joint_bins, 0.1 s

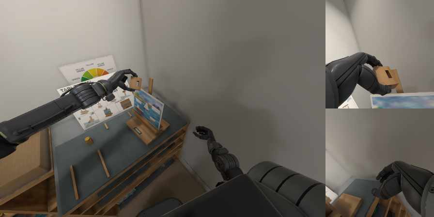R joints -40 8 21 131 -152 19 -109, 380 -322 135, 82 48 -31, 51 -86 -1, 24, tips 13 21 104, 17 57 106, 3 58 105, -11 58 102, -23 60 92. L joints 82 35 -84 98 34 -10 71, 591 -57 377, 25 -75 -61, -62 37 -70, 51, tips 13 -5 105, 20 -69 105, 5 -69 105, -9 -36 47, -18 -35 43. Torso joints 776. Base. Head -20 45. Camera 129 -28 649, 66 -25 -71, -35 -94 0

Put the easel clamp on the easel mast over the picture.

128 128 128 128 128 128 128 77 128 128 128 128 128 128 128 128 128 128 128 128 128 128 128 118 120 142 130 118 110 138 115 128 128 128 128 128 128 128 128 128 128 128 128 128 128 128 128 128 128 128 128 128
